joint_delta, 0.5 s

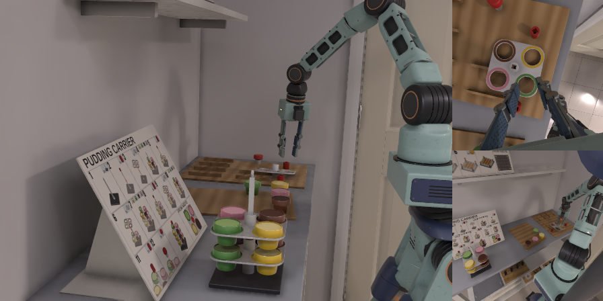R joints 70 38 29 100 -33 40 42, 386 -422 106, 7 -16 -98, -91 -42 0, 38. Torso joints 407. Base. Camera 368 1407 474, 13 -97 -20, -99 -14 3

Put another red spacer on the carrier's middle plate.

R499620467279506575482500 T499 B500500500
